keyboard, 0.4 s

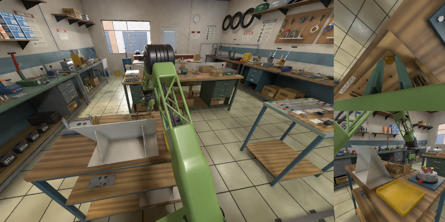R -171 588 904, 0 100 0, 92 0 -40, 28. Base. Head -22 32. Camera 623, 0 54 84, 100 0 0

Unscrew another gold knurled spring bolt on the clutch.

> d15 r59 s6 e24
